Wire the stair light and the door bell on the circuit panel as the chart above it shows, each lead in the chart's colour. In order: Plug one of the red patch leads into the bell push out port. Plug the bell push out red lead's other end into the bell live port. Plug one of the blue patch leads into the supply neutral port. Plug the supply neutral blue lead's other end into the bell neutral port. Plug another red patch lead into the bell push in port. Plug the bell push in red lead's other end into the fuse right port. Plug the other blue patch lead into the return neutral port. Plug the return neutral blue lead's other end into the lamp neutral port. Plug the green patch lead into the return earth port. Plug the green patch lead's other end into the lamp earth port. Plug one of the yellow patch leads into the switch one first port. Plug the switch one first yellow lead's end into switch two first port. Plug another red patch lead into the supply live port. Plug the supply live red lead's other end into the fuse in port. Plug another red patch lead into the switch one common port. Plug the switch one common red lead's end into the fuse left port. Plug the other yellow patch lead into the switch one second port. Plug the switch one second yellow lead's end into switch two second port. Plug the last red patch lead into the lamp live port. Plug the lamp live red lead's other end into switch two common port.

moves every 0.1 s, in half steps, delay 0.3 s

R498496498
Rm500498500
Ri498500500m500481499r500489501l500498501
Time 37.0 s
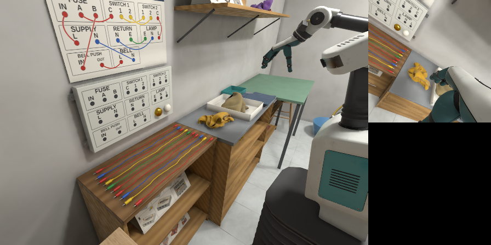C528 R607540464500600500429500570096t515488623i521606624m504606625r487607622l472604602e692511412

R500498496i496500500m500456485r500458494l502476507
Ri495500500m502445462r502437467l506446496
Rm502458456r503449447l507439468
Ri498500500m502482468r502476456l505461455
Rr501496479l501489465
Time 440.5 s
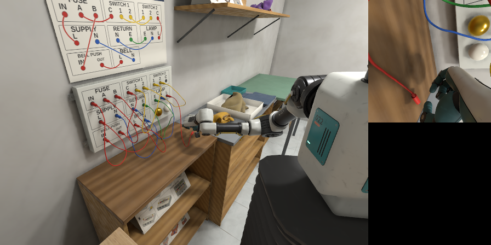C528 R514640495521576561407497536010t517530606i518564608m506544574r490540566l478539560e603604437

R505526509517500494500
R504524504
R504518502504500498500
R502508502
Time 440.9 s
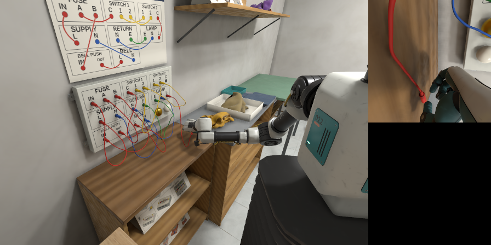C528 R514645497525567570407496537010t517530606i518564608m506544574r490540566l478539560e601608431

R502502500
hold
hold
hold
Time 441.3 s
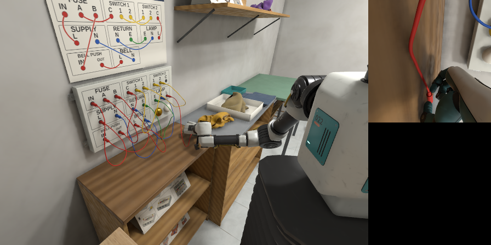C528 R515648498526564572407496536010t517530606i518564608m506544574r490540566l478539560e600610429

Rt501504500i500495500
hold
Ri501495500
Rt501503501i501495500
Ri501495500
Rt500498500i500495500
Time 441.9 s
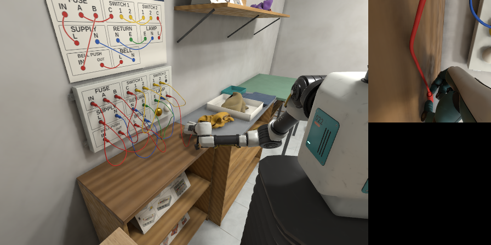C528 R515648498526564572407496536005t517533606i518561608m506544574r490540566l478539560e600610429

Rt501499499i500498499m500500499l501500499
Rt501502498i501497497m500500497r500500498l501500498
Rt501506497i501496496r500500497l501500497
Rm500500497r500500497
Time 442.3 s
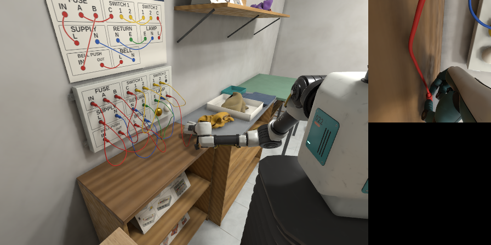C528 R515648498526564572407496536003t517533606i518557609m506544574r490540566l479539560e600610429

R500488498t501506498i501494498m500500497r500500497l501500497
R498472498t501505498m500500497r500500497
R502448502t501504498i501495498m500500497r500500497l500500498
R511428509500498498500t500502499i500497499m500500497r500500497l500500498
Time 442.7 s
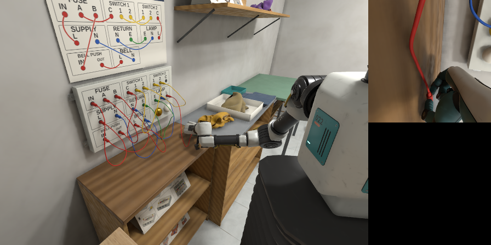C528 R515648498526564572407496536002t517534605i518558607m506544571r490540563l479539557e600610429

R523422529498492496500i500498499m500500497r500501498
R532430556497484490500l500501499
R533440576498478486500r500502499
R515440594496474485500m500500501
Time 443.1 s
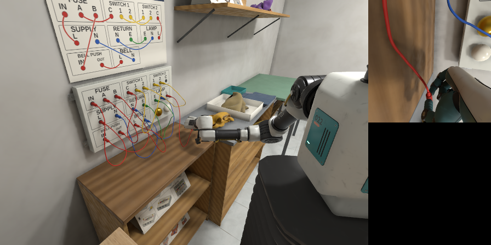C528 R516638500525564572406497535002t518534606i519557608m507544567r490540560l479539554e602606434

R494436604493468487500
R473432593493464491500i501497498
R463428578495460495500t500503499i501496498m500500499
R457430555496460500500t500504498m500501498r499501499l500501499
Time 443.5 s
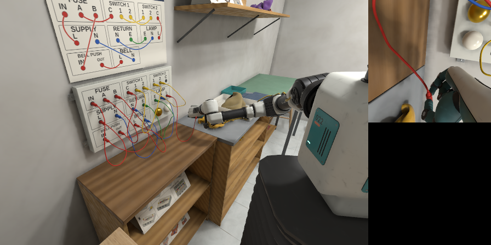C528 R521626517520564575402507520002t518534606i518558608m507544566r490542559l479540553e611582453

R456432533498460504500i500495497r499501498l500501498
R458436517497462506500t501505498i501494497m500501498
R457434507499460508500m500500498r500501498
R454430495499456512500t500506498i501493497
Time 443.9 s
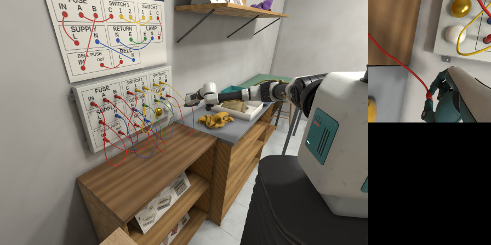C528 R511611533498566575401510489002t517534606i518557608m507545565r490542558l478541553e605565461

R456428481498454514500m500500499
R461426469498452514500
R465426458498452516500
R474428447496452518500
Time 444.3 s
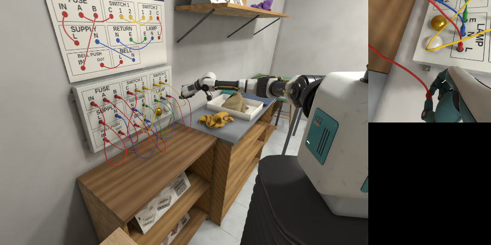C528 R502600534475566571407504464002t517534606i518557608m507545563r490543556l478541551e601562462

R483426438494454519500
R490426428492458519500
R495428421490464515500
R498432417488470513500
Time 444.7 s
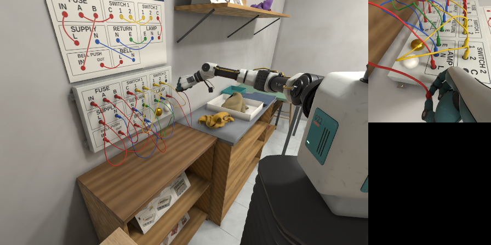C528 R494586525447562557423493436002t517534606i518557608m507545563r490543556l478541551e599555464

R495434421478480512500
R494438433469490510500
R494462463469496510500
R495488495474500513500
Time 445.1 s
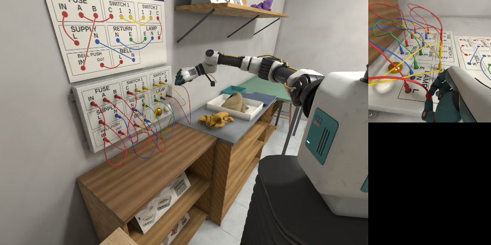C528 R491571510429559539441481422002t517534606i518557608m507545563r490543556l478541551e601541465

R490508513478502514500
R482512512480502512500t501504498i501495497l500500499
R468512496483500508500t501503499i501497498m500500501l501500500
R465508488487498505500m500499502r500499502l501500501
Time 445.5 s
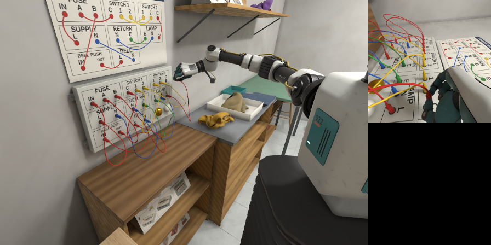C528 R489565505423558526445461426002t517534606i518557608m507545563r490543556l478541551e602540465

R477502487m500499503l501499502
Rr500499502
hold
R506496499500502502500
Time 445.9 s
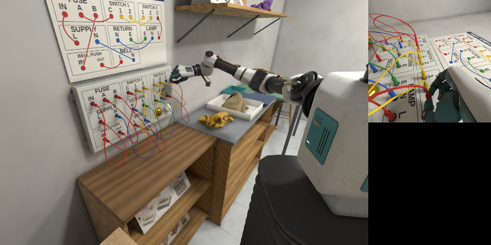C528 R482568505420557519448450431002t518534606i519557608m507544564r490542557l479541552e594556463

hold
R502496496
hold
hold
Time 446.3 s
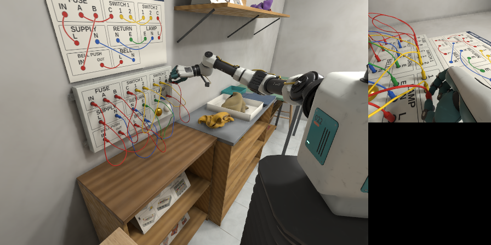C528 R482568505420557519448450431002t518534606i519557608m507544566r490542558l479540553e592557463

R503496494
hold
hold
hold
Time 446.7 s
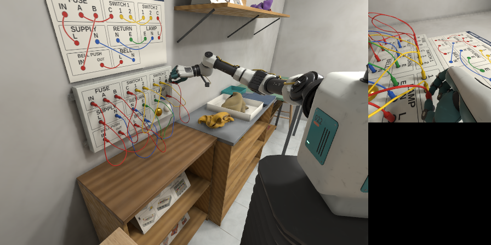C528 R482568505420557519448450431002t518534606i519557608m507544566r490542558l479540553e593557463

hold
R499494510500496500500t500504498i500496498m500500501r500500501l500500501
R490494513500490500500m500501500r500501500
R483498506498490498500m500501499l500501499
R486500498t500505497i501495497m500501498r500501498
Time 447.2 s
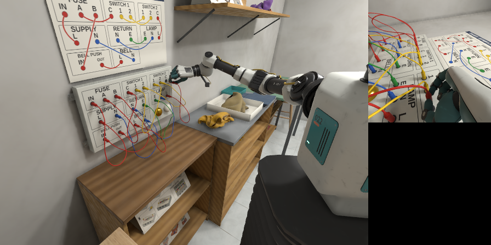C528 R482568505420557519448450431002t518534606i519557608m507544566r490542558l479540553e591558463

R494496499t500504498
R498494500
R500494500m500500499
R498496500
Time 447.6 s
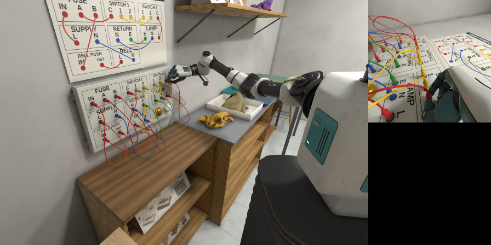C528 R479568507419557515451449429002t517534606i518557608m507545565r490543558l478541553e582561461

R498496498
Rt500505498l500500499
Rt500506497i501494497r500500499
Rt500507497m500500499
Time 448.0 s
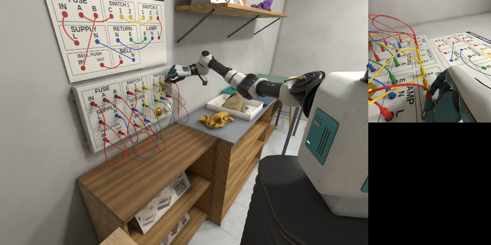C528 R479568508419557515451450429002t517534606i518557608m507545564r490543557l478541552e579560460

Rt501508496i502493496
Rt501509496i502492496
Rt501510495i502490495
R498496498500500502500t501512494i502489493
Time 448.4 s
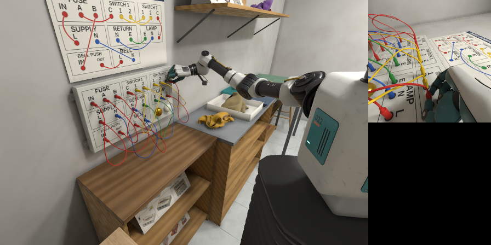C528 R479568508420557515451450429002t518534606i519557608m507545563r490543556l478541551e579561460

R494496499502500502500t501515492i502486491
R492496499t501517490i500485489
R490496499t502519490i498485490
R490496501t503519489i502483489
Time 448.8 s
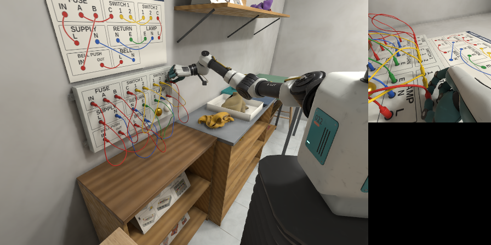C528 R479568509419557515451449429001t518534606i524556608m507545563r490543556l478541551e578560460

R492496501
R492498503
R490500503
R490500501
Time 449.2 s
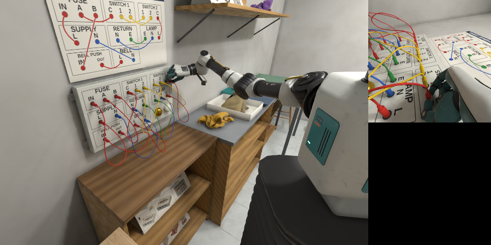C528 R477567509419557515451450429002t519534606i518557608m507545563r490543556l478541551e574559459

hold
hold
hold
hold
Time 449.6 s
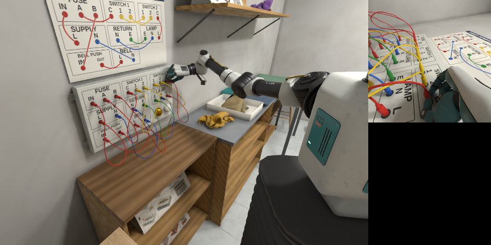C528 R477567510419557515452450428002t520534606i519556608m507545563r490543556l478541551e572558458

hold
hold
hold
hold
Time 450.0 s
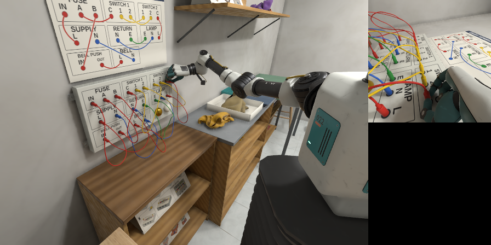C528 R477567510419557515452450428002t520534606i519556608m507545563r490543556l478541551e572558458

Rt499519489
hold
hold
R498498498t500510495i502491495
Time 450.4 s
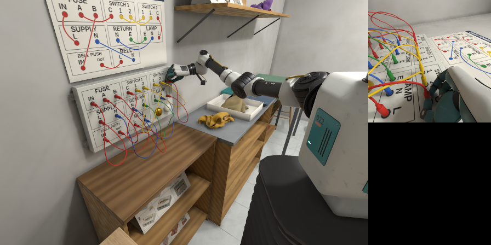C528 R477567510419557515452450428002t520534606i519556608m507545563r490543556l478541551e572558458

R501496494t501500500i500499500
R503496494t501497500i500502500
Rt501496501i499504500
R511498489
R519500478t500499500i500503500m500500501
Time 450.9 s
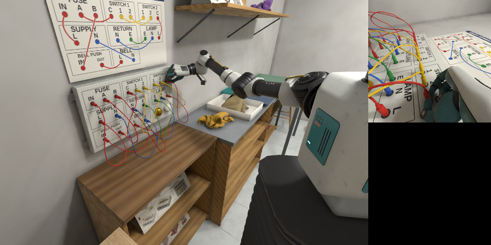C528 R477567510419557515451450429002t519534606i519556608m507545563r490543556l478541551e573559458

R525500475502500502500t499501499i500502500m500499505r500498504l501499504
R523500475t498501499m500498507r500499504l500499503
R514500482t498501500m500499507r500499503
Rm500500506r500498504l501498503
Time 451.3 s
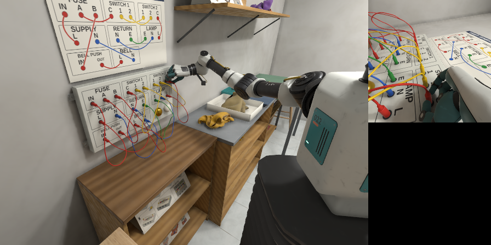C528 R478568509419557515451450429007t520531607i518560608m507545563r490543556l478541551e578560460

Rl501498503
Rm500500503r500498503l501499503
Rr500500502
Rt500505500i501495500r500501503l500501503
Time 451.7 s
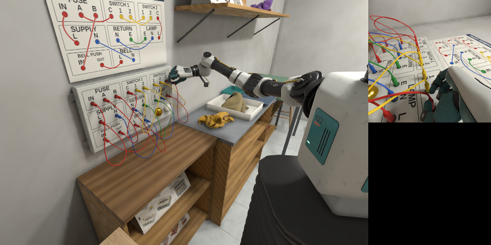C528 R481568506419556516452450428006t518532607i518562608m507543572r490540562l478539556e586560461

hold
Ri500495500
Ri500495500
Rt500497500i500495500
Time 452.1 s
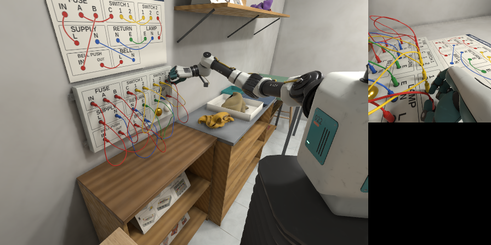C528 R480568506419556516452450428003t518534607i519559608m507543574r490540565l479539559e586560461

Ri501497500
Rt500501498i500499498r500500499l500500499
Rt500504497i500498497m500500497r500500497l500500497
R502496498t500505498i500497498l501500497
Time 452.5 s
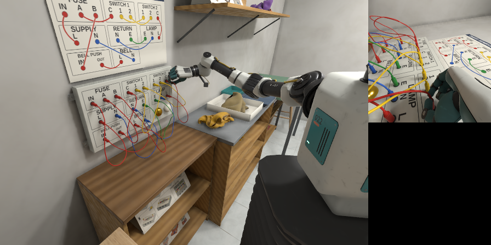C528 R480568506418556516452450428000t518534607i519553608m507543574r490540566l479539560e586560461

R498496500m500500497r500500497
R494498501m500500497r500500497l501501498
R490498503m500500497l500500498
R487500505t500504499i501496498m500500497r500500497l500500498
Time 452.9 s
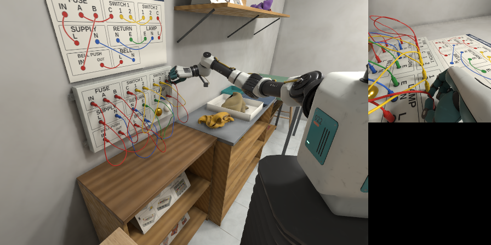C528 R480568506418556515452450428000t518536605i519553607m507543571r490540563l479539557e586560461

R487502507t499504499m500500497r500500497l500500498
R487504507t499505499i501495498m500500497l500501498
Rt499506499i501494498m500500497r500501497l500501498
Rm500500497l500501498
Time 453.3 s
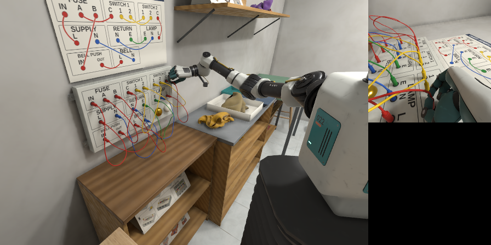C528 R479568506418556515452449428000t520537604i519553606m507544567r490540560l479540554e581561460

Rt499506499m500501498l500501498
Rr499501499
R494498499m500501499
R498496498t499501501i500499499m500500502r500500501l500500501
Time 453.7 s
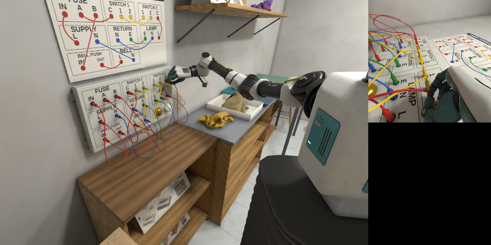C528 R479569507418556515452449428000t520538604i520553606m507544564r491541557l478541552e580561460

R505496495t498493502i498509501m499500506r500499504l501498503
R511492493t498490501i498516501m499499510r500499508l501498507
R519482490t498488502i497517501m500499508
R533458492500498498500t499491502i498510500m500500505
R545440491500496498500t499495501m500500502r500500502l500500502
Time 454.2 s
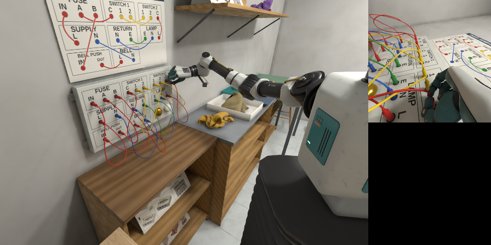C528 R479569507418556516452450428000t519536605i520555607m507544566r490541558l478541553e582561460

R550434466507486493500r500500502
R546444431512474485500
R530470401515464480500
R516498385517460478500
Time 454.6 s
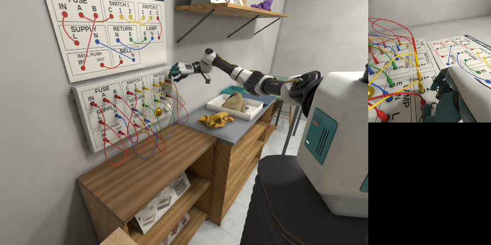C528 R484562506419556515452450428018t517524607i517570607m506544574r490540565l479539559e589556463

R506518378517458478500
R504526382516462480500
R505526392514466484500
R505522406512470485500
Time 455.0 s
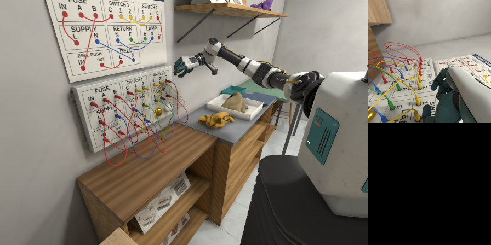C528 R491557489424565504464463414019t517524607i517571607m506543574r490540566l479539559e597549464

R507518424509476489500
R505512444507484493500
R504506468505492495500
R502500486500496498500
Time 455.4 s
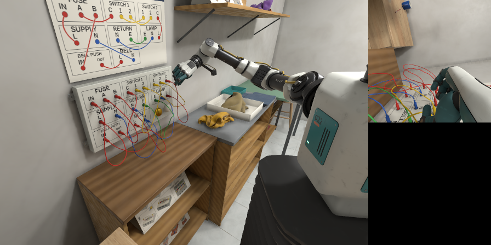C528 R491563467433574494482476405019t517524607i517571607m506543574r490540566l479539559e595552464

hold
hold
hold
hold
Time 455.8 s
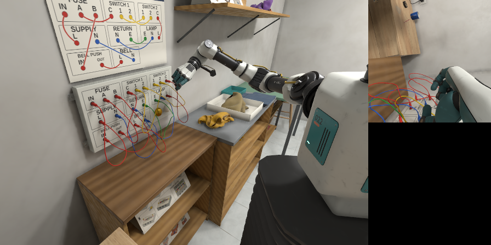C528 R492565459437577491489480403019t517524607i517571607m506543574r490540566l479539559e593554464

hold
hold
hold
hold
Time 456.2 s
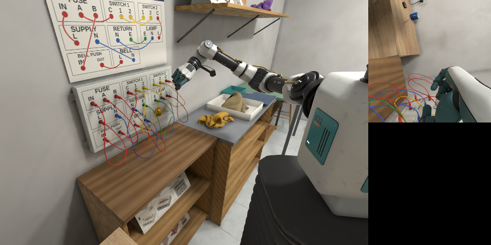C528 R492565459437577491489479403019t517524607i517571607m506543574r490540566l479539559e593554464

hold
hold
hold
hold
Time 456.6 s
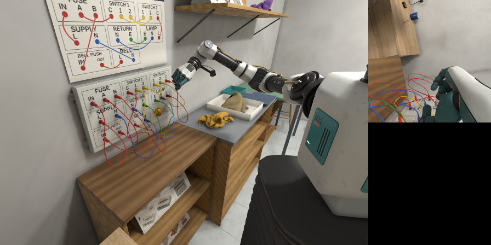C528 R492565459437577491489479403019t517524607i517571607m506543574r490540566l479539559e593554464

done
